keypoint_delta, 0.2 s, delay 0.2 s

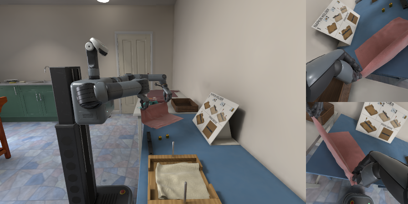R -82 362 1232, -18 96 23, 93 24 -27, 0, tips 17 38 123, 24 51 125, 6 53 126, -13 48 121. L 134 363 1472, -9 99 12, -67 -15 73, 0, tips 17 -39 124, 24 -54 125, 6 -53 126, -13 -48 121. Base. Camera 502, 0 25 97, 100 0 0

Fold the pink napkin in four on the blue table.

R500502499500499501500499501t505529486i498478489m500489494r500500500 L505515494501500501501501501t505467484i498521490m500513493r500499500 B500500500
